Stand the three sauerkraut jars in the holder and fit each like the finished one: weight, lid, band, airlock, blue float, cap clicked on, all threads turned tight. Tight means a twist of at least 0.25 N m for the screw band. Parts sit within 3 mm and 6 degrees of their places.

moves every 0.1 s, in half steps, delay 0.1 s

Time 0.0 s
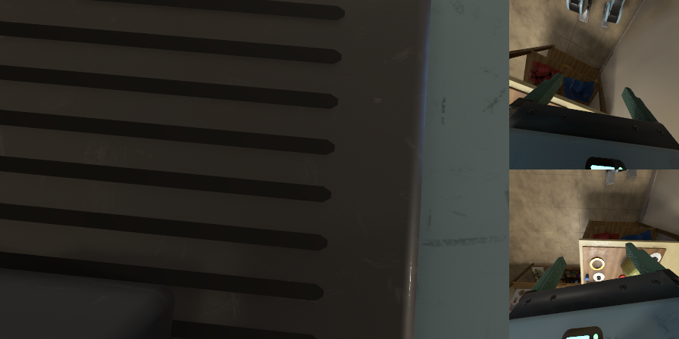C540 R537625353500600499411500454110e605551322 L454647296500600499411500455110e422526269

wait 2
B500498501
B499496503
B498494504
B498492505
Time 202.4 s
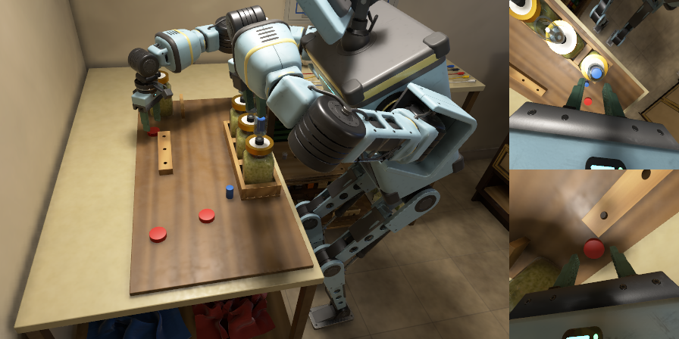C540 R425679507500600500470500405057e485616555 L504625444516598513565500424036e533590372

L440568457506508494503
L457584469504508495500
L471596480504508495500
L483600488504508495500
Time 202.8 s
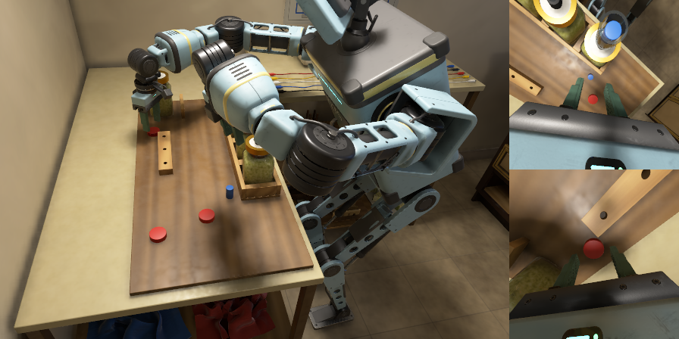C540 R425679507500600500470500405057e485616555 L494643437522596516560500420039e531602369

L490602492504508493500
L497598497504508493500e494546500
L500588500504508495500
L500570500
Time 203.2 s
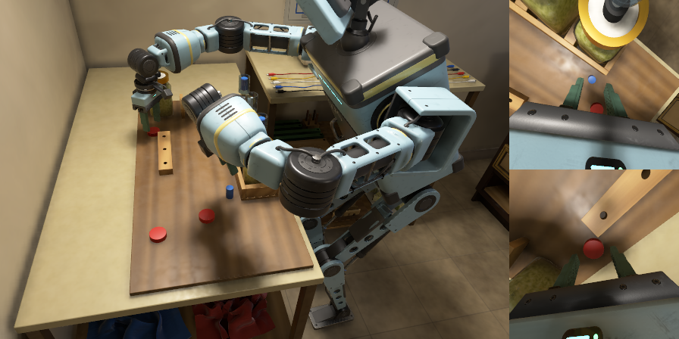C540 R425679507500600500470500405057e485616555 L493666436528594518554500416039e530613369

L502552501503502499500
L501532498
L501518498
L500506500
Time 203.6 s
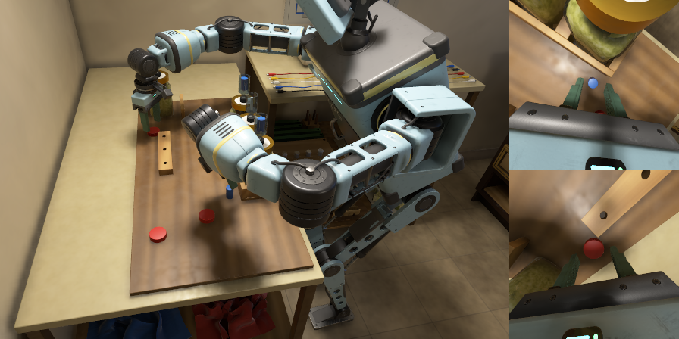C540 R425679507500600500470500405057e485616555 L493672436529594519554500416039e530618369

L500502500
hold
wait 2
L499512502
L499526502
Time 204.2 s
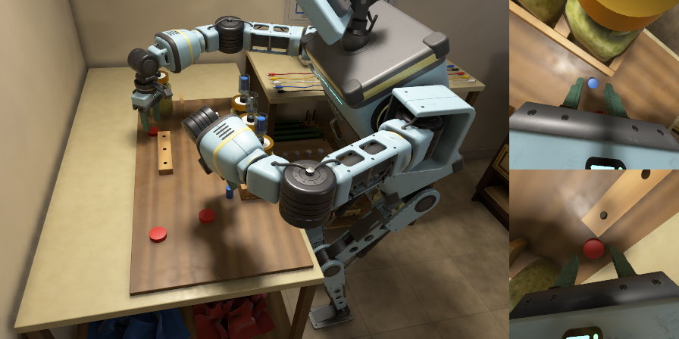C540 R425679507500600500470500405057e485616555 L493674436528594519554500416039e530618369

L499528502
L500522500
L500512500
hold
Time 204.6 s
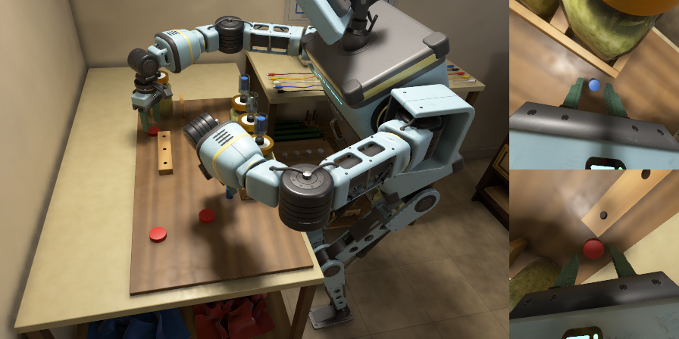C540 R425680507500600500470500405057e485616555 L493678436529594519554500416039e530621369

hold
L500500500500500500475
hold
hold
